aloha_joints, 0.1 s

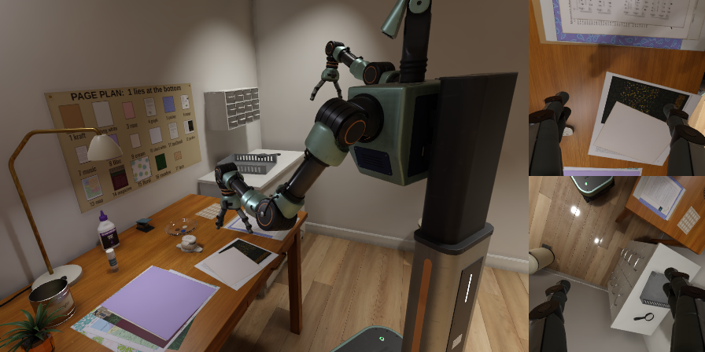R joints 103 6 16 7 -113 -65, 692 -273 518, 10 13 -99, 46 88 16, 126, tips 0 -75 146, 12 74 147, -12 74 147. L joints 20 22 85 22 -107 31, 509 376 77, -3 -2 -100, -84 -54 3, 126, tips 0 75 145, 12 -74 147, -12 -73 147. Torso joints 715. Base. Camera -435 744 640, 83 -46 -33, -50 -86 -6
[0.354, 0.385, 1.480, 0.389, -1.866, 0.536, 1.00, 0.000, 0.075, 0.145, 0.012, -0.074, 0.147, -0.012, -0.073, 0.147, 1.797, 0.103, 0.279, 0.124, -1.980, -1.136, 1.00, 0.000, -0.075, 0.146, 0.012, 0.074, 0.147, -0.012, 0.074, 0.147, 0.715, 0.000, 0.000, 0.000]

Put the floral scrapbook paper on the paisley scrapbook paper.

[0.256, 0.552, 1.529, 0.560, -1.809, 0.548, 1.00, 0.000, 0.075, 0.146, 0.012, -0.074, 0.147, -0.012, -0.074, 0.147, 1.797, 0.104, 0.279, 0.124, -1.979, -1.136, 1.00, 0.000, -0.075, 0.146, 0.012, 0.074, 0.147, -0.012, 0.074, 0.147, 0.715, 0.000, 0.000, 0.000]
